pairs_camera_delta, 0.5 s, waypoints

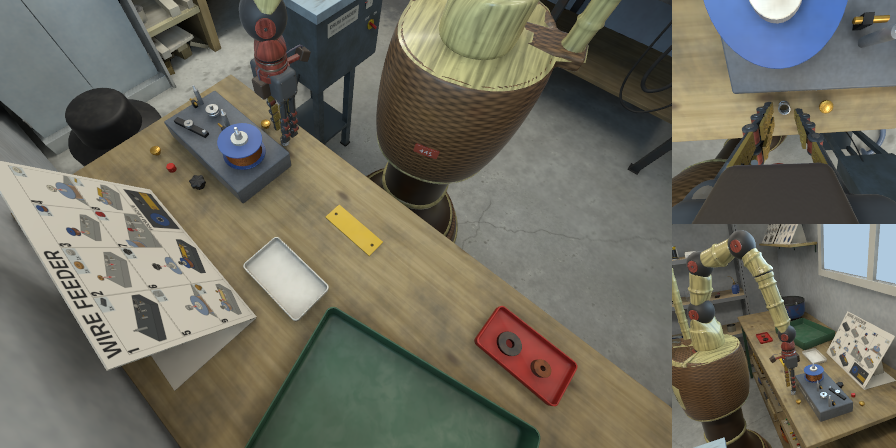R -133 -243 805, -2 44 90, -72 -64 29, 34. Camera 1438, 2 -44 -90

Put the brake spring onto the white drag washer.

position x=-3 y=+13 z=+24 rotation rx=+0.0 ry=-0.2 rz=-0.2
